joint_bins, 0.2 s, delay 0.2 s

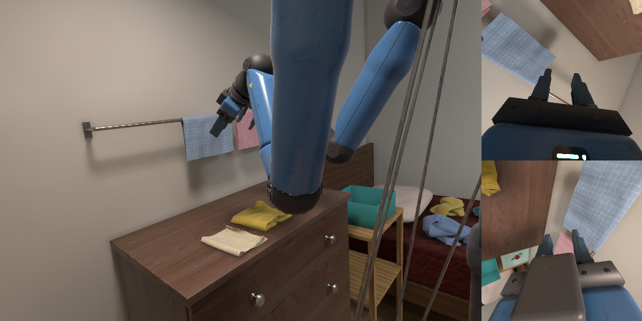R joints -7 23 127 -5 -109 -113, 592 -171 518, 66 0 -75, 67 44 59, 40. L joints -36 15 133 -28 -101 48, 523 19 517, 78 0 -62, -30 87 -38, 40. Torso joints 843. Base. Camera -98 546 558, 70 -69 -18, -71 -70 -10

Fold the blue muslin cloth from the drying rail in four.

131 135 127 129 126 139 109 132 141 121 131 122 152 109 128 128 128 128
